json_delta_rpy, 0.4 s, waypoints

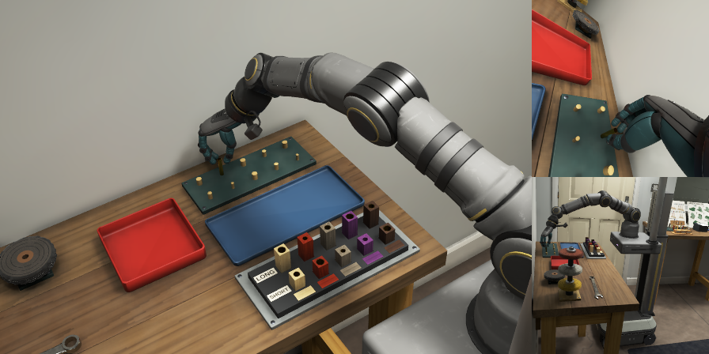R 655 163 872, 0 0 -100, 71 70 0, 13, tips 13 27 105, 20 52 105, 5 52 106. Base. Camera -251 511 1673, 67 -33 -67, -50 -86 -8

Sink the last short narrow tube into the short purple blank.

{"arm": {"position": {"x": -0.1, "y": 0.0, "z": -2.3}, "grip": 0.00, "thumb": {"thumb_x": 0.1, "thumb_y": 7.9, "thumb_z": 0.1}, "index": {"index_x": 0.1, "index_y": -8.0, "index_z": 0.1}, "middle": {"middle_x": 0.0, "middle_y": -8.6, "middle_z": 0.1}}, "base": {"forward": -0.2, "left": 0.0, "turn_left": 0.0}}
